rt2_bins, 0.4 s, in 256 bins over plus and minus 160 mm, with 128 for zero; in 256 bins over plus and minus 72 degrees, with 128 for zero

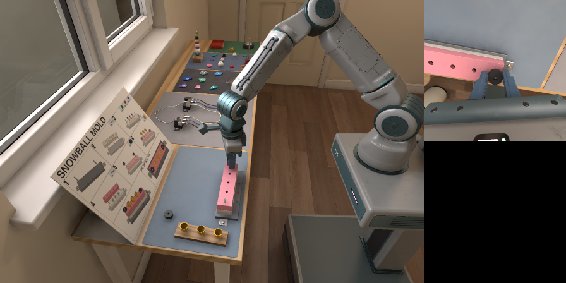R 551 28 73, 0 0 -100, 17 -99 0, 26. Base. Camera 557 713 740, 6 -76 -64, -100 -6 -3

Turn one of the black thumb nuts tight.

0 128 128 128 128 128 44 225 128 128 128
